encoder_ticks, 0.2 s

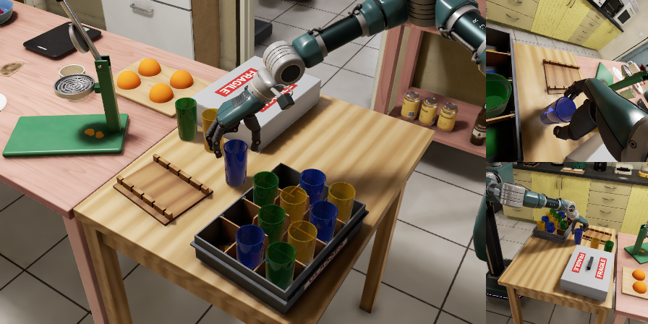R joints 104 40 -120 92 92 -32 13, 619 -88 96, 0 0 -100, 77 64 0, 66, tips 15 6 124, 24 87 125, 6 87 125, -9 40 65, -22 39 59. Torso joints 632. Camera 130 726 832, 39 -67 -63, -87 -50 0
3227,2500,678,3093,3090,1683,2198,66,15,6,124,24,87,125,6,87,125,-9,40,65,-22,39,59,632

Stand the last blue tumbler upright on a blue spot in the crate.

3227,2499,678,3093,3088,1684,2200,65,15,9,124,24,84,125,6,85,125,-10,40,65,-21,39,59,633
